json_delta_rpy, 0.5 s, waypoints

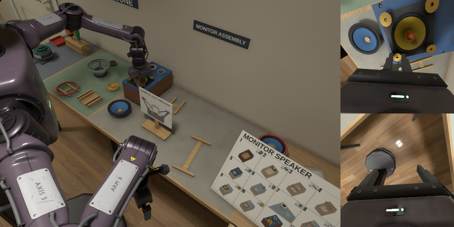R 302 -312 193, 0 0 -100, 0 -100 0, 110. L 555 311 147, 0 0 -100, 100 9 0, 22. Base. Camera 213 -673 979, 33 62 -71, 89 -45 2

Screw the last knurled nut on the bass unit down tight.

{"right": {"position": {"x": 0.1, "y": -0.1, "z": -0.4}, "rotation": {"roll": -0.1, "pitch": 0.1, "yaw": 0.0}}, "left": {"position": {"x": 0.8, "y": 0.9, "z": 0.4}, "rotation": {"roll": -0.1, "pitch": 0.1, "yaw": -67.5}, "grip": 0.12}, "base": {"forward": 0.1, "left": 0.0, "turn_left": 0.0}}
